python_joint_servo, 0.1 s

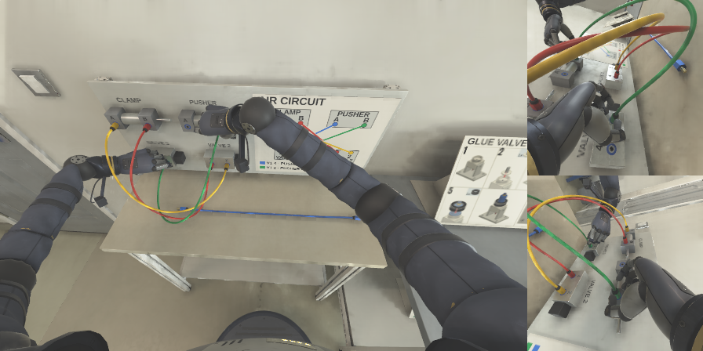R joints 58 5 -56 91 38 -61 -31, 598 140 268, 64 8 -76, 4 99 14, 18, tips 17 24 107, 17 71 108, 6 43 74, -10 41 63, -21 40 56. L joints 28 48 -20 64 119 -66 -124, 607 359 110, 63 -29 -72, 4 94 -34, 18, tips 17 -24 108, 17 -70 108, 6 -43 73, -10 -40 65, -22 -40 56. Torso joints 795. Base. Camera 128 2 651, 64 1 -77, 2 -100 0
right.servo_j([1.018, 0.081, -0.972, 1.587, 0.667, -1.060, -0.539])
right.gripper.move(0.018)
right.move_thumb(0.017, 0.024, 0.107)
right.move_index(0.017, 0.071, 0.108)
right.move_middle(0.006, 0.043, 0.074)
right.move_ring(-0.010, 0.041, 0.063)
right.move_little(-0.021, 0.040, 0.056)
left.servo_j([0.497, 0.834, -0.351, 1.117, 2.072, -1.153, -2.166])
left.gripper.move(0.018)
left.move_thumb(0.017, -0.024, 0.108)
left.move_index(0.017, -0.070, 0.108)
left.move_middle(0.006, -0.043, 0.073)
left.move_ring(-0.010, -0.040, 0.065)
left.move_little(-0.022, -0.040, 0.056)
torso.move(0.795)
base.move(0.000, 0.000, 0.000)

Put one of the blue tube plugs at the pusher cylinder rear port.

right.servo_j([1.030, 0.093, -0.962, 1.671, 0.661, -1.129, -0.492])
right.move_thumb(0.017, 0.024, 0.106)
right.move_index(0.017, 0.070, 0.107)
right.move_ring(-0.010, 0.041, 0.065)
right.move_little(-0.021, 0.040, 0.058)
left.servo_j([0.441, 0.893, -0.309, 1.184, 2.103, -1.155, -2.140])
left.move_thumb(0.017, -0.024, 0.107)
left.move_index(0.017, -0.069, 0.108)
left.move_middle(0.006, -0.043, 0.075)
left.move_ring(-0.010, -0.040, 0.066)
left.move_little(-0.022, -0.040, 0.058)
base.move(0.000, 0.000, -0.001)
